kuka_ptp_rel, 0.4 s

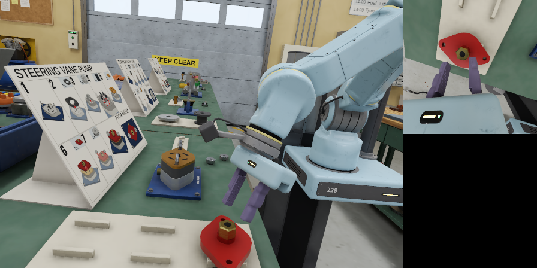R joints 7 49 -50 98 46 38 148, 514 -406 92, 20 -36 -91, -87 -49 0, 38. Torso joints 527. Camera 906 -478 312, -96 3 -28, 0 100 9

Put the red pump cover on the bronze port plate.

PTP_REL {A1 1.06, A2 1.35, A3 0.71, A4 -1.40, A5 0.63, A6 0.00, A7 -0.15}
